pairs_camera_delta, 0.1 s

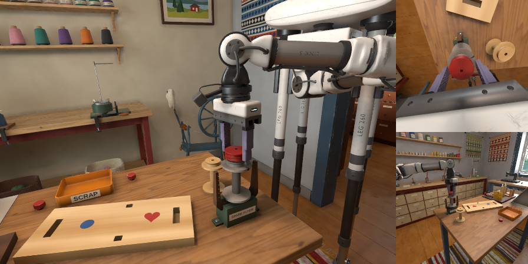R 91 44 506, 6 95 30, -52 -22 83, 62. Base. Camera 385, -5 -95 -30

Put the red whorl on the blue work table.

position x=+0 y=+0 z=+0 rotation rx=+2.1 ry=+27.8 rz=+9.0 | base forward=+0 left=+0 turn_left=+0.0
